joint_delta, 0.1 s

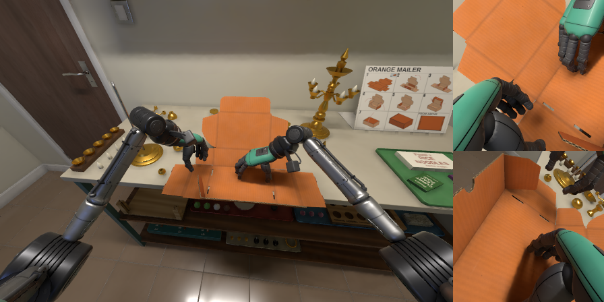R joints 51 22 -40 85 70 -81 -47, 523 -37 836, 1 1 -100, 10 99 1, 85, tips 14 -4 125, 21 95 126, 4 98 125, -12 99 122, -28 99 105. L joints 36 30 -18 114 42 -92 9, 509 156 909, -7 -4 -100, -91 42 5, 47, tips 16 -16 124, 21 -78 126, 4 -78 125, -12 -78 122, -27 -80 109. Torso joints 229. Base. Head 7 33. Camera 148 11 1288, 75 10 -66, 11 -99 -2

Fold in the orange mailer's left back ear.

R495499497491499503494501t501500500i500501499m500500501r500500500l500500500 L581490523337563475456501t500500500i500499500m500500500r500500500l500500500
